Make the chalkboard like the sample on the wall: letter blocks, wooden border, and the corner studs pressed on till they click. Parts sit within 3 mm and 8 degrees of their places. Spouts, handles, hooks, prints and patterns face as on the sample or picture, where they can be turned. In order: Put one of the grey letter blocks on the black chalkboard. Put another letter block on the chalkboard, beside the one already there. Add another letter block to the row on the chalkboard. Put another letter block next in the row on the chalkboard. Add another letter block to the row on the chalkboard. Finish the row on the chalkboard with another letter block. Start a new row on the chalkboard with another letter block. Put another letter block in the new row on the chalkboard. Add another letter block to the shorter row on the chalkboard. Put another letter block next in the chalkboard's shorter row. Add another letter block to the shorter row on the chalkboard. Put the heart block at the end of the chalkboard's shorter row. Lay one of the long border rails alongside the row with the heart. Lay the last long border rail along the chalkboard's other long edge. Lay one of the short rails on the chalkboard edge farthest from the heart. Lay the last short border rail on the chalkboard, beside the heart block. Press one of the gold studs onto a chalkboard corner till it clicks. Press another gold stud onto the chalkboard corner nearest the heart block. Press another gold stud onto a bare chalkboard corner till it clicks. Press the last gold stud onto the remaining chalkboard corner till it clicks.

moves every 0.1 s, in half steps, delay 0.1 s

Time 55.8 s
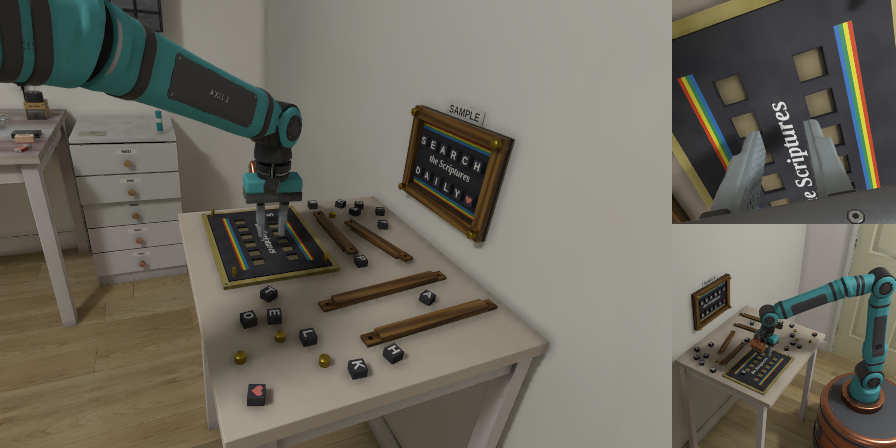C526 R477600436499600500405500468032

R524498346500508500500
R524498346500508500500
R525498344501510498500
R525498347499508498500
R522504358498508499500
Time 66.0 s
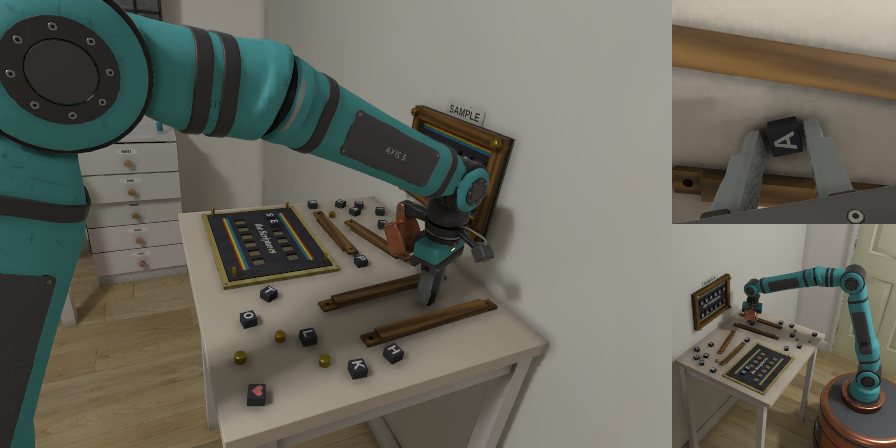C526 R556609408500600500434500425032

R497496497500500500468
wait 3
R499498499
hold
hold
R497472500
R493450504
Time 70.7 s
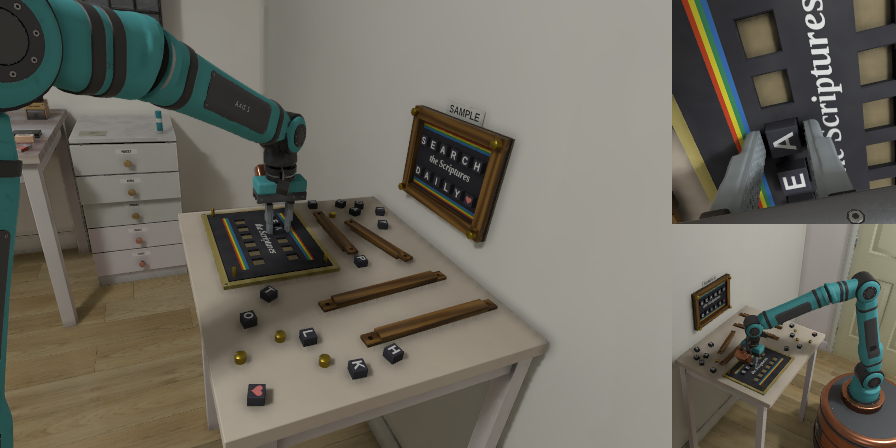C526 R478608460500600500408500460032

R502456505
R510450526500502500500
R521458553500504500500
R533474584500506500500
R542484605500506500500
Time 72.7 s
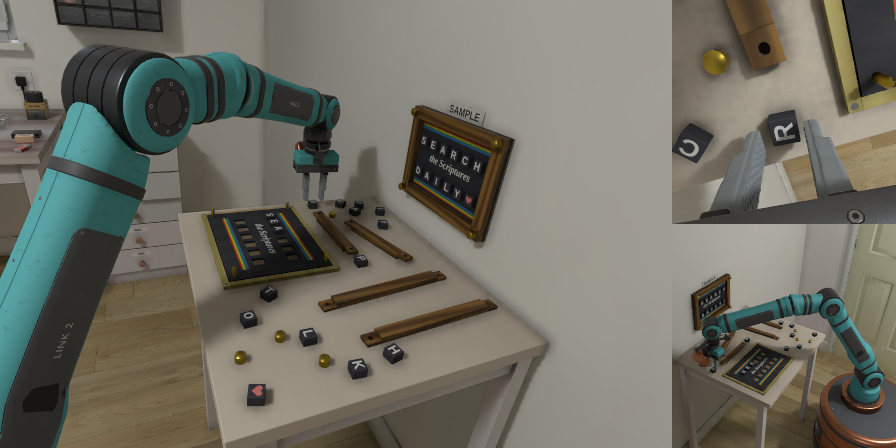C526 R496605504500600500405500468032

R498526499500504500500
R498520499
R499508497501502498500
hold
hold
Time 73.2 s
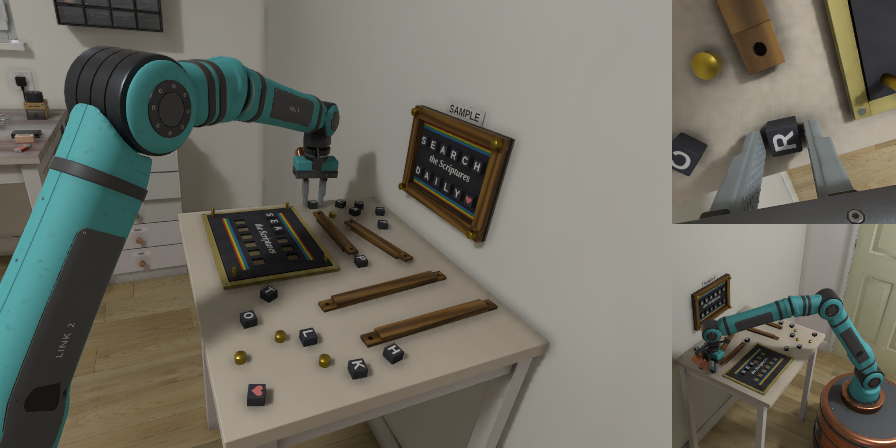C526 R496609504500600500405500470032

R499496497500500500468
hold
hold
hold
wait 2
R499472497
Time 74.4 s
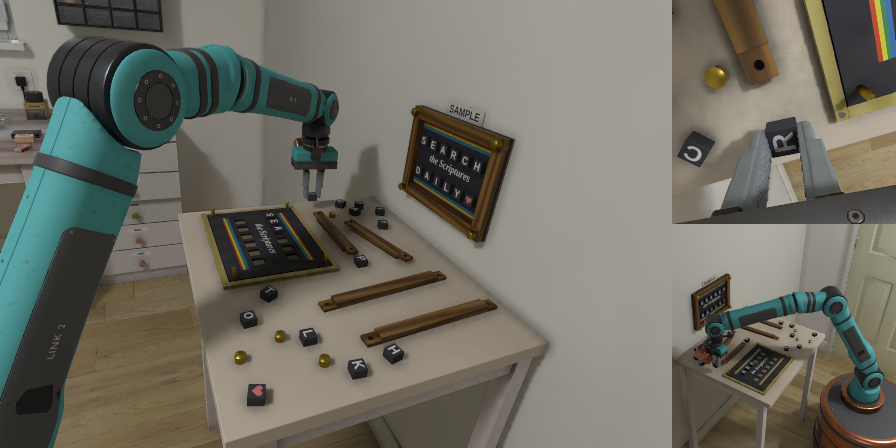C526 R494601498500600500405500469022

R462484359500492500500
R459492353500492500500
R459496352500494500500
R460496353500494500500
R462500362498494499500
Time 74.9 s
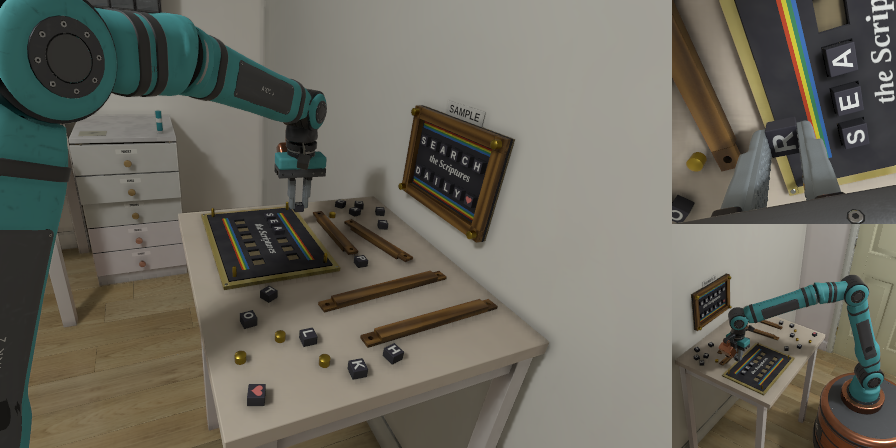C526 R488599474500600501406500465022

R467506380498492499500
R475520411
R485530442500494500500
R493526471
R497516486
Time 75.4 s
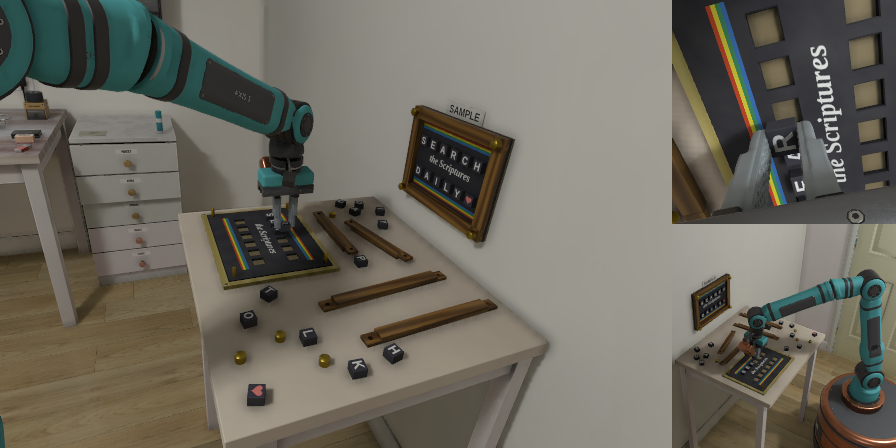C526 R482602452500600500408500460022

hold
R499498497500500500500
hold
R498496499
R498502499
R496514498
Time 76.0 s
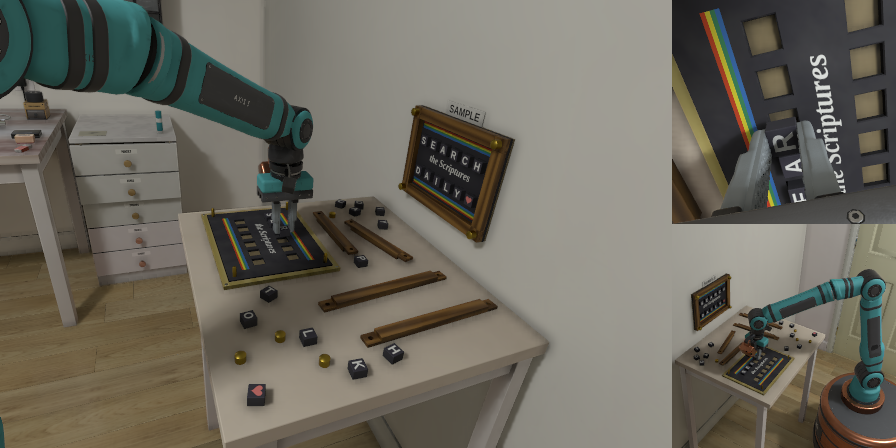C526 R482603451500600500408500460022

R497526497
R499536497
R499532497
hold
hold
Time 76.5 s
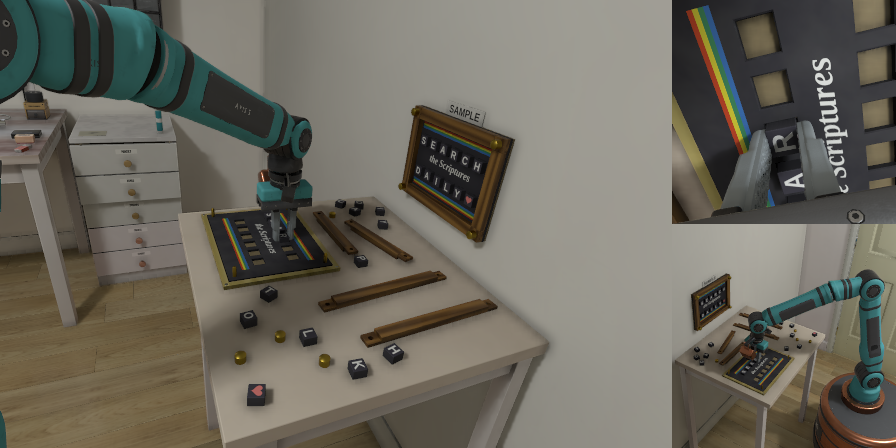C526 R482608451500600500408500460022

hold
R498502499
R498496499500500500510
hold
R499494497
hold
R499490497
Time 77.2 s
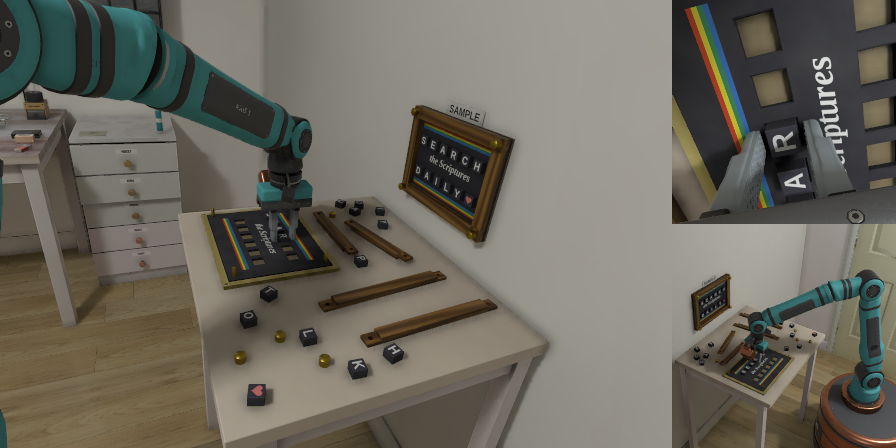C526 R481608451500600500408500460032

R500474500
R504456506500498500500
R516452529500488500500
R533458558500478500500
R553472592500468500500
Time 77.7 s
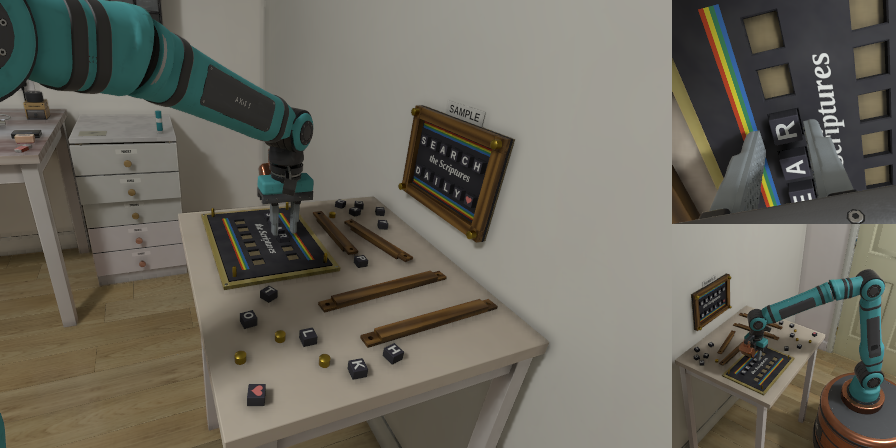C526 R482604452500600500409500459032

R565482612500464500500
R571488624500462500500
R574494628500462500500
R575496632501464498500
R575498633501464498500
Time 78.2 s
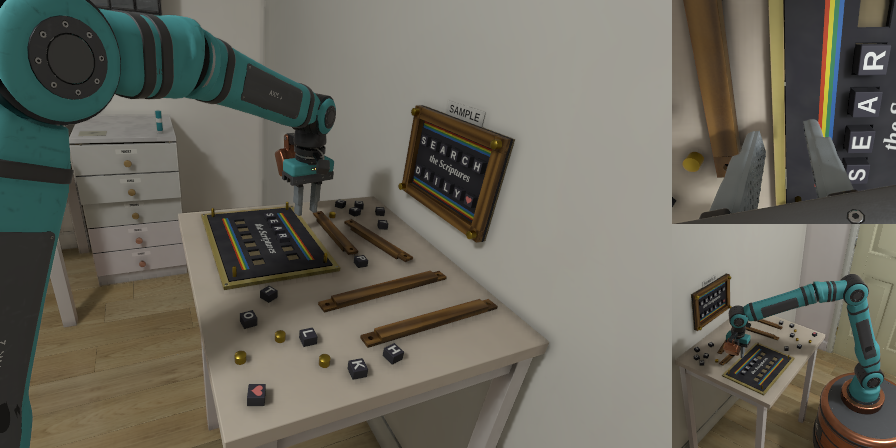C526 R494600473500600499421499439032

R574498632501464498500
R574498629500462500500
R569504620500462500500
R560512605502462499500
R543524578502466499500
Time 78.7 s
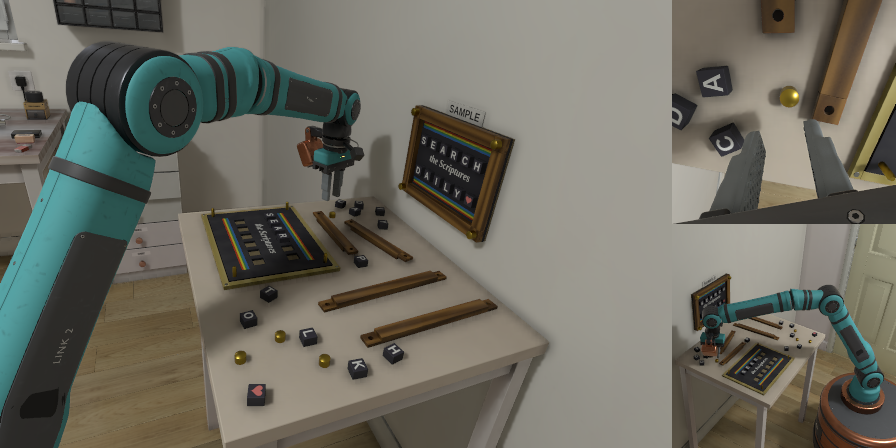C526 R509600499500600499438499421032

R527530549502472499500
R513524525
R505512509
hold
hold
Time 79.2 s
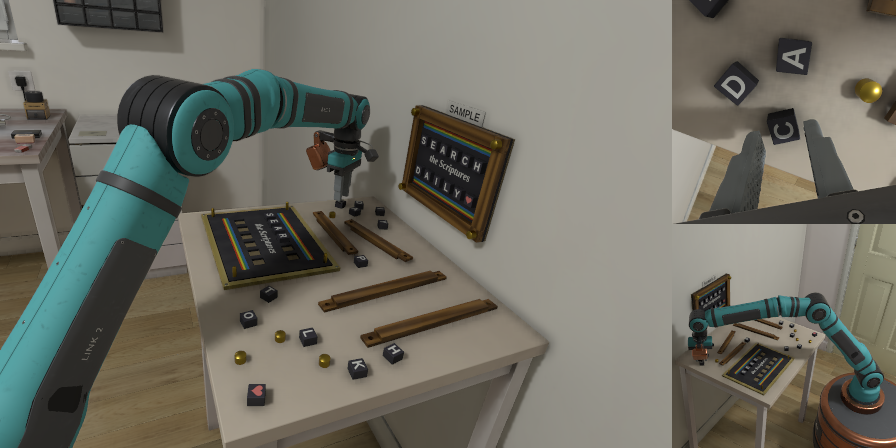C526 R515605509500600500453500412032

hold
R498512496
R498524496
R498526496
R499518498
R499506498
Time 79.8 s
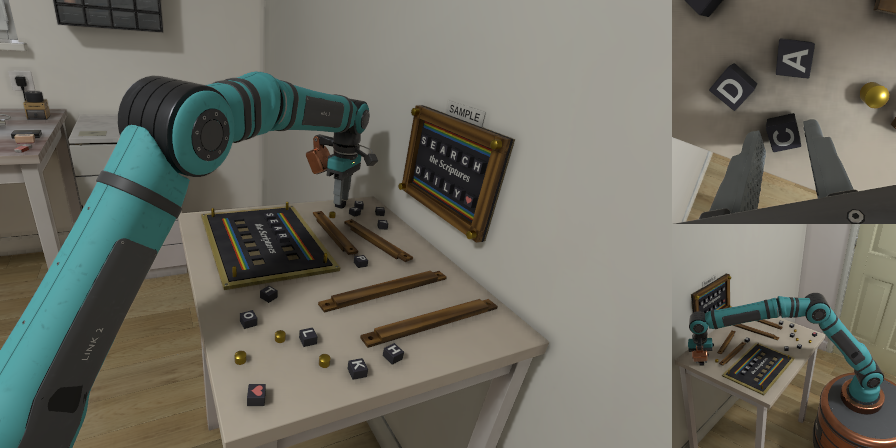C526 R515608509500600500453500412032

hold
hold
R499498498500500500468
hold
hold
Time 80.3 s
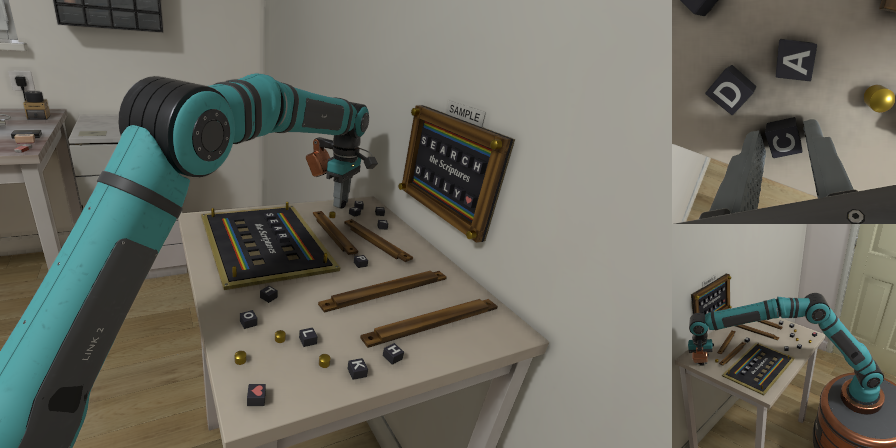C526 R515610509500600500453500412026

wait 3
R498472496
R495450491
R485434467500510500500
R471434438500520500500
R458452407500528500500
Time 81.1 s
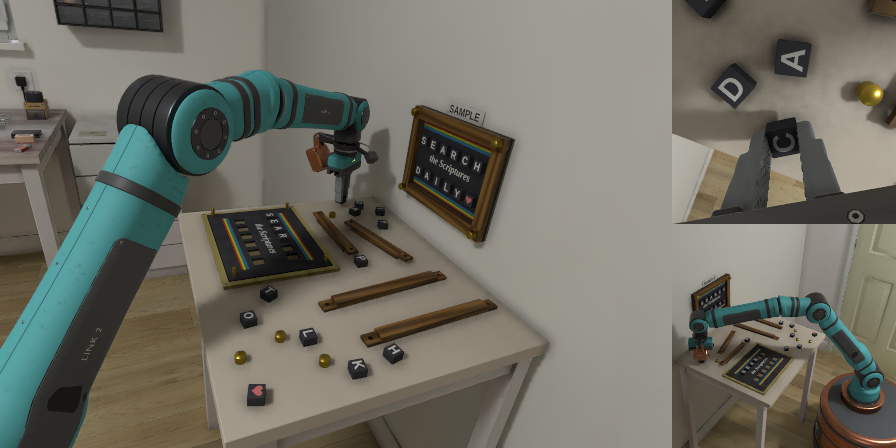C526 R514605508500600500452500412022

R449466386502530499500
R443482375501532502500
R441490370501532502500
R440496369500532500500
R442496369500532500500
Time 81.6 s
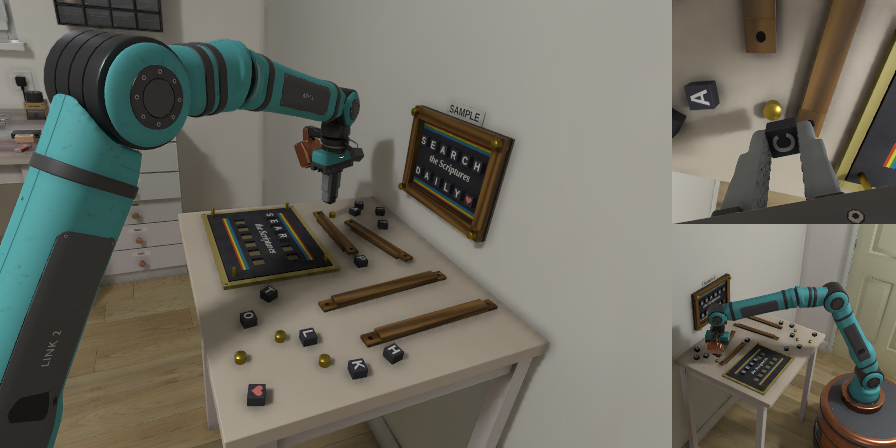C526 R505598488500600500436500423022

R441496367500532500500
R441496367499532501500
R442496368499532501500
R442498370500532500500
R446502380500534500500
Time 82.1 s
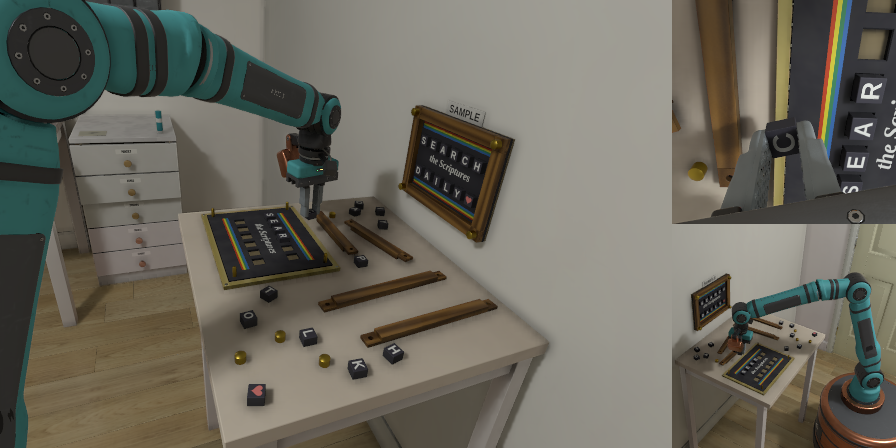C526 R494598463500600500421500439022

R453506393500532500500
R465518421500528500500
R476530449500524500500
R487526473
R493516488
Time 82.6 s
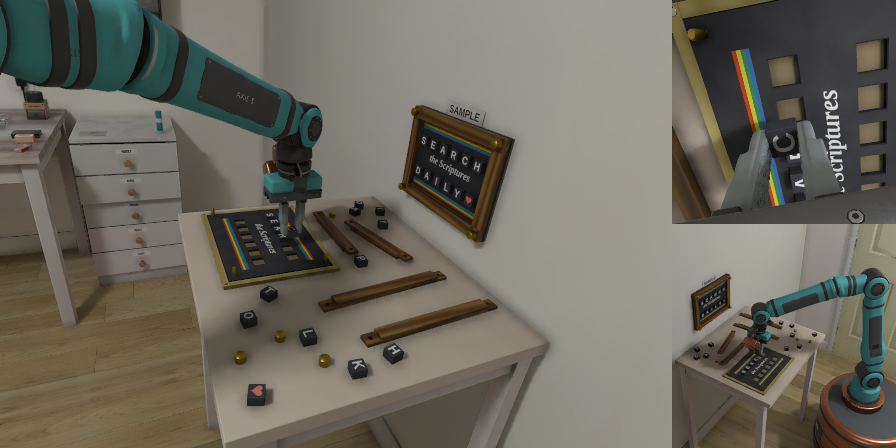C526 R486601444500600501410500456022

hold
hold
hold
hold
R498510499
R498522499
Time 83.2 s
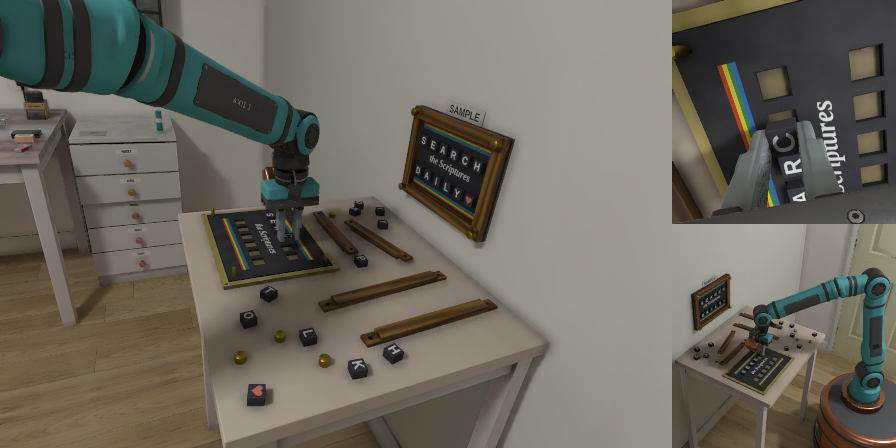C526 R485603443500600501409500459022

R498534499
R500536500
R501526498500500500500
hold
hold
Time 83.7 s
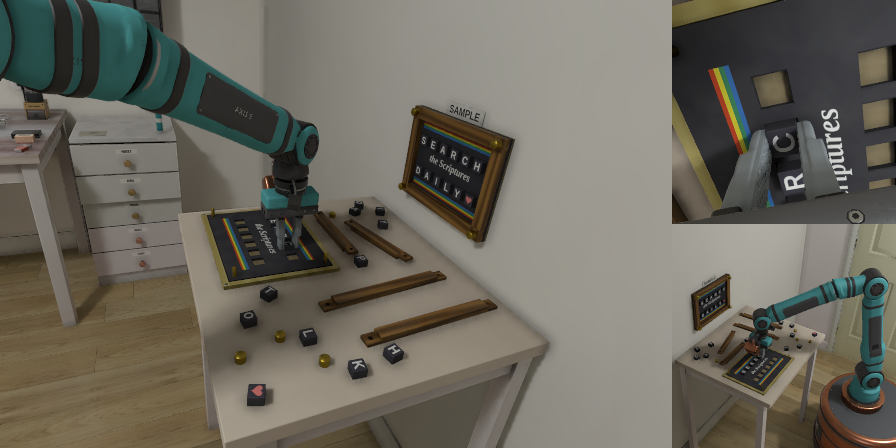C526 R485608443500600500409500459022

R499502497
R499498497500500500510
R499496497
hold
hold
R498490499
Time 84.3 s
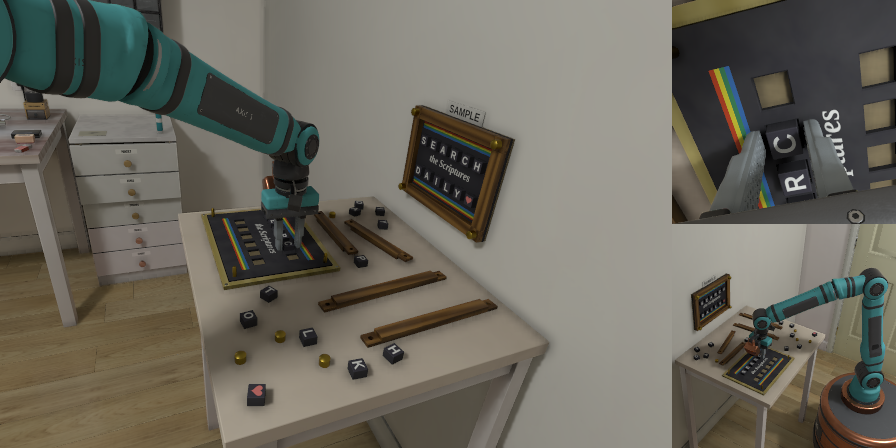C526 R485608443500600500409500459032

R499474497
R503456493
R518450469500498500500
R537458442500496500500
R557472412500492500500
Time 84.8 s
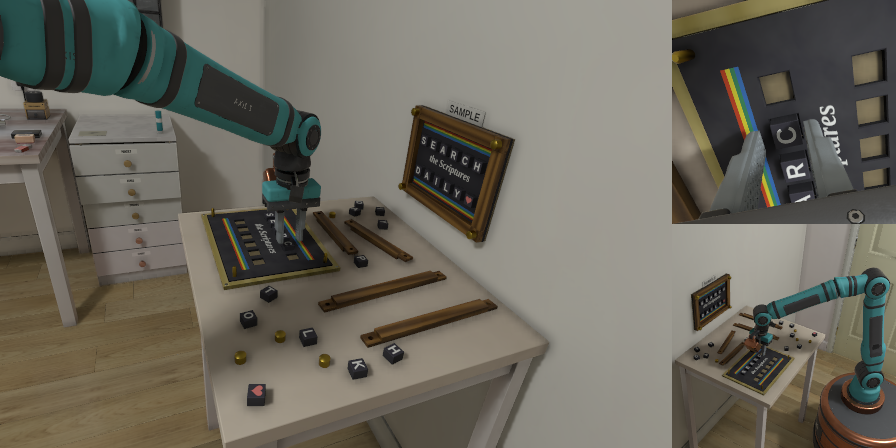C526 R487603441500600500409500459032

R571482392500492500500
R578486380500490500500
R580492374498492499500
R581496373498490499500
R582498371498492499500
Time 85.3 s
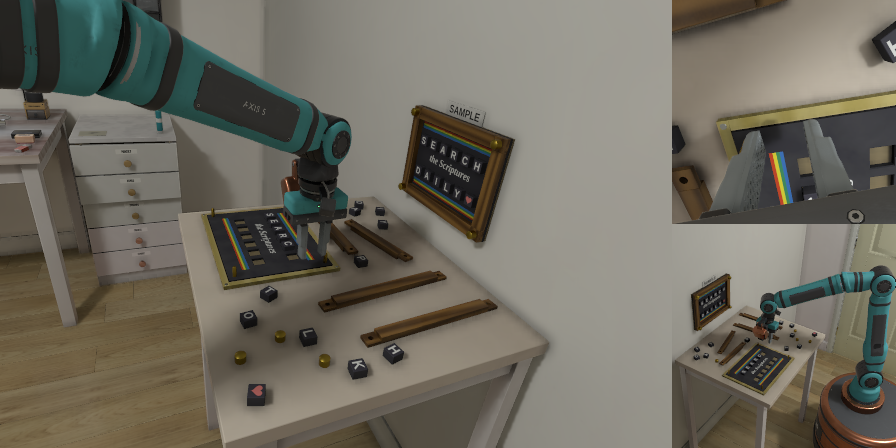C526 R500600420499600500411500454032

R581498371500490500500
R583498372500490500500
R583496372499490497500
R583498372499492497500
R583498373498492499500
